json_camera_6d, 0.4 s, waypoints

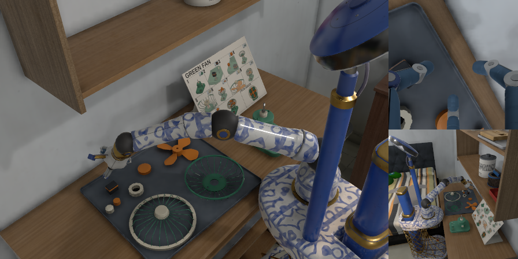R -318 133 1555, -39 35 85, 31 -82 47, 62, tips 0 -39 147, 34 19 147, -33 19 146. Base. Camera 1190, -4 -76 -65
{"arm": {"position": [-0.318, 0.133, 1.555], "rotation": [-0.869, -0.448, -0.212, 0.309, -0.824, 0.475], "gripper": 0.062, "thumb": [0.000, -0.039, 0.147], "index": [0.034, 0.019, 0.147], "middle": [-0.033, 0.019, 0.146]}, "base": [0.000, 0.000, 0.000]}

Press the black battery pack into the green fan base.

{"arm": {"position": [-0.327, 0.163, 1.522], "rotation": [-0.909, -0.366, -0.200, 0.214, -0.820, 0.530], "gripper": 0.062, "thumb": [0.000, -0.039, 0.147], "index": [0.034, 0.020, 0.147], "middle": [-0.034, 0.020, 0.147]}, "base": [0.000, 0.000, 0.000]}
